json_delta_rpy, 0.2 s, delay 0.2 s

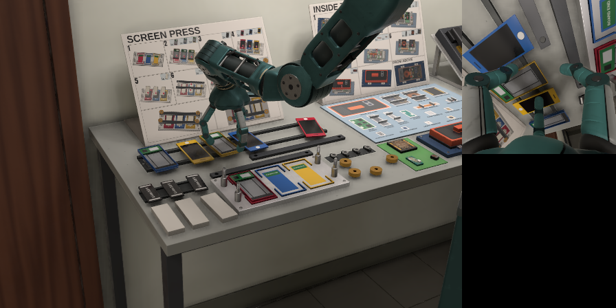R 502 -214 909, -4 2 -100, 9 100 2, 80, tips 0 -48 152, 42 24 152, -41 24 152. Base. Camera -89 1045 1596, 38 -80 -46, -90 -43 1

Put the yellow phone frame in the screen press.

{"arm": {"position": {"x": 2.1, "y": -2.1, "z": -0.3}}}
